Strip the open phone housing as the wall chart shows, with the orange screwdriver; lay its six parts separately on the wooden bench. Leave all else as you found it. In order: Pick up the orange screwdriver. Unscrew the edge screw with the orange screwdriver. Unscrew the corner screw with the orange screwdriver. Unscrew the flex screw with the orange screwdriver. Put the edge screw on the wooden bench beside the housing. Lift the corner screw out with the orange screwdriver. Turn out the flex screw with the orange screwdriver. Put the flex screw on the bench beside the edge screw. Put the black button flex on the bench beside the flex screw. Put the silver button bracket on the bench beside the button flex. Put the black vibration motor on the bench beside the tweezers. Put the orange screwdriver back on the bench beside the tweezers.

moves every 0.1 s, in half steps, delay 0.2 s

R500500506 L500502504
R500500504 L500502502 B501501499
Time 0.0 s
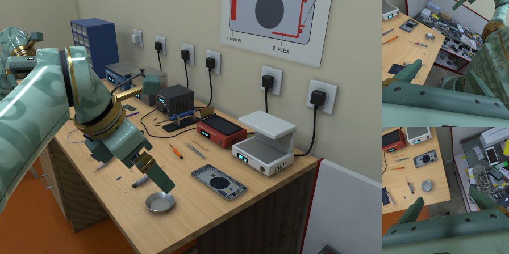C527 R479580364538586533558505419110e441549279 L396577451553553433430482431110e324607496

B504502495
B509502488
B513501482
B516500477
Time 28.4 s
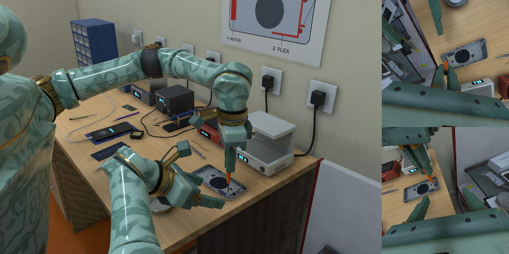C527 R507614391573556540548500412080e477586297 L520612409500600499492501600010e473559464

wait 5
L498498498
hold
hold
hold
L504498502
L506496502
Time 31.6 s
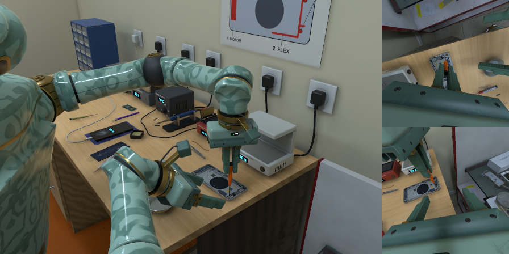C527 R507614391573556540548500412080e477586297 L520614410500600500403500476010e474566464

L500508498500388500500
L500508498500388500500
L500508500498388500500
L500506500500388500500
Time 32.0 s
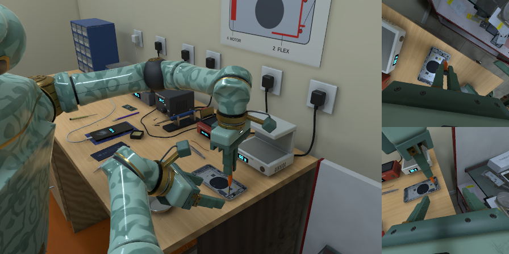C527 R507614391573556540548500412080e477586297 L520614409500600500451500413010e474569464

L502506500500386500500
L502506498500388500500
L502504500500386500500
L502504500500388500500
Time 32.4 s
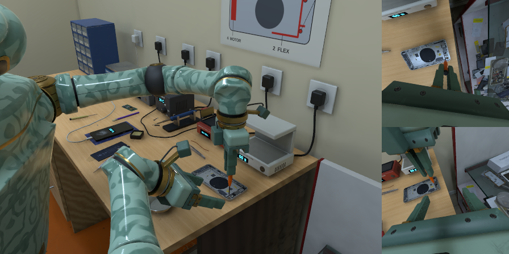C527 R507614391573556540548500412080e477586297 L520614409500600500530500405010e474572463

L502504500500386500500
L500504500500388500500
L502504500500388500500
L502502500500388500500
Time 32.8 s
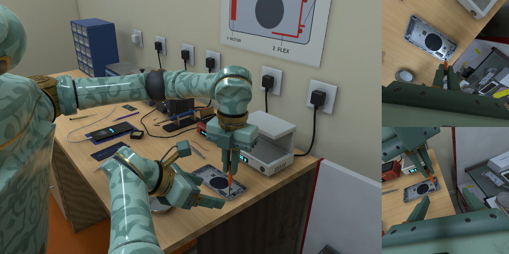C527 R507614391573556540548500412080e477586297 L520614409500600500590500457010e475576462

L502502500500388500500
L500502500500388500500
L500502500500396500500
L500502500500414500500
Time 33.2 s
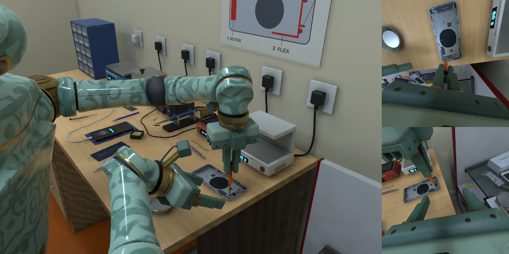C527 R507614391573556540548500412080e477586297 L521614409500600500593500536010e475580461

L500502500498442500500
L500502498498474500500
hold
hold
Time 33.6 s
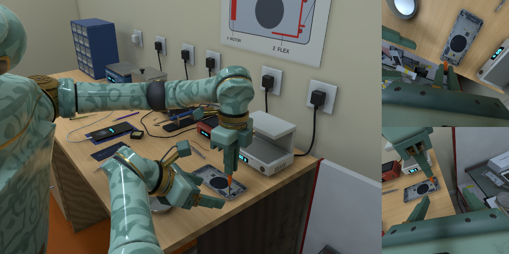C527 R507614391573556540548500412080e477586297 L521614409500600500562500579010e475583459

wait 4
L500496500
L500494498500510500500
L500496498500548500500e501464510
L498498498502590500500e497440518
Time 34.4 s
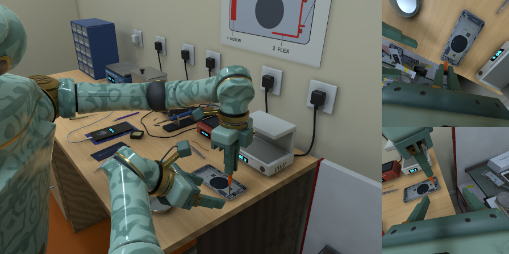C527 R507614391573556540548500412080e477586297 L521614409500600499561500579010e475584459

L498498500500610500500
L498498500498612500500
R500500500 L498500500498614500500
L498498500500614500500
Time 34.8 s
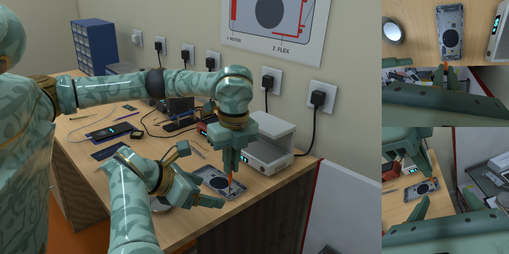C527 R507614391573556540548500412080e477586297 L521614409500600500596500527010e475575462

L498498500500614500500
L498498500500614500500
L500498500500614498500
L500498500500616498500
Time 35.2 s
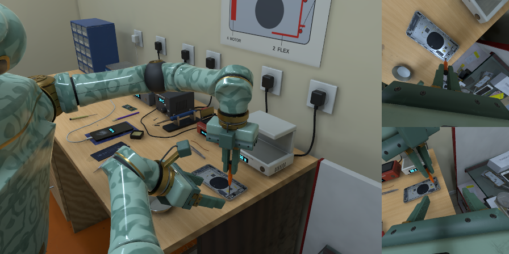C527 R507614391573556540548500412080e477586297 L520613409500600500585500448010e474570463

L498498500500614500500
L498498502500614500500
L498498502500614500500
L500498502500614500500
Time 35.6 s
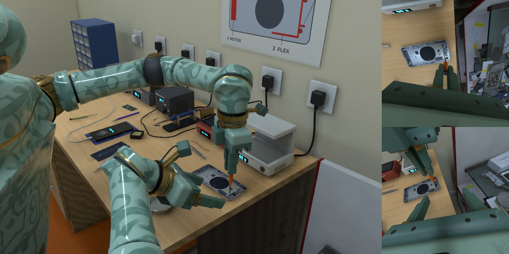C527 R507614391573556540548500412080e477586297 L520613409500600500519500402010e474565463

L500498502500614500500
L500498500500614500500
L500498500500614500500
L500498500500614500500
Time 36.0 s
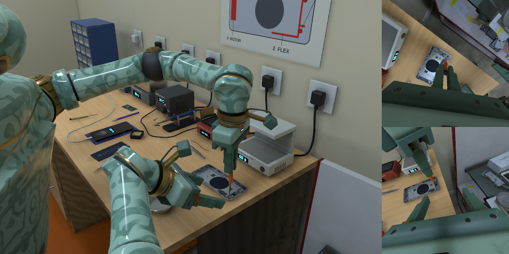C527 R507614391573556540548500412080e477586297 L520613409500600500440500420010e473561463

L500500502500616500500
L500500500500616500500
L500500500500614500500
L500498500500612500500
